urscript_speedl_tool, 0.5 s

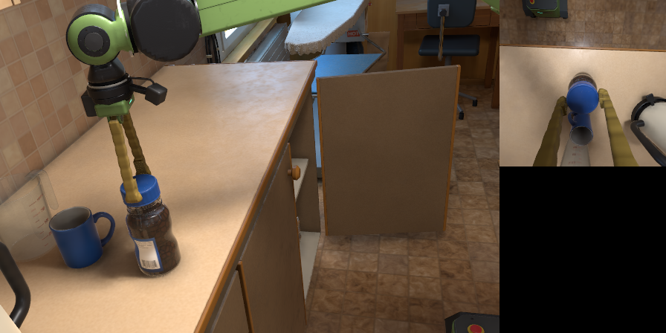R -246 414 711, 0 100 0, -2 0 -100, 63. Camera 1517, -6 50 87, 99 12 0

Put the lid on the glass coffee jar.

speedl(in_tool([-0.001, 0.001, 0.011, 0.00, 0.00, 0.00]), a=5)
rq_move(51)
